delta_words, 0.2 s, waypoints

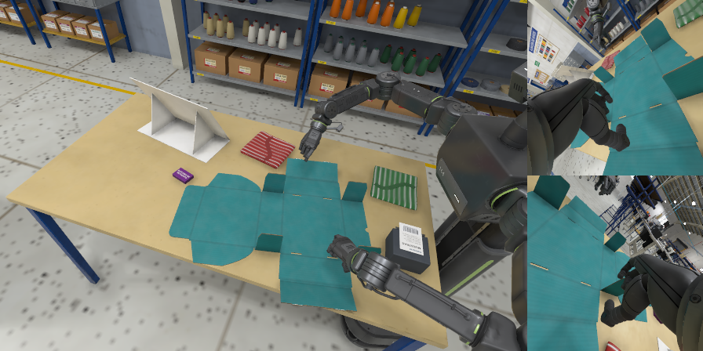R 228 762 843, -15 98 -12, -43 -17 -89, 28, tips 13 11 90, 13 67 91, 5 36 62, -8 34 55, -18 33 50. L 274 760 416, -7 99 14, 27 16 -95, 28, tips 13 -11 90, 13 -68 92, 5 -36 62, -8 -34 55, -17 -33 50. Base. Camera 906, 5 72 69, 100 -7 0

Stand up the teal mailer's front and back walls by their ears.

R left 69 near 34 tipaway 7 ccw 10 tipleft 5 close 1t501500500i500500500m500500500r500500499l500500500 L right 67 up 1 away 31 tipnear 5 cw 11t500500499i500500500m500500500r500500500l500500500 B500500500
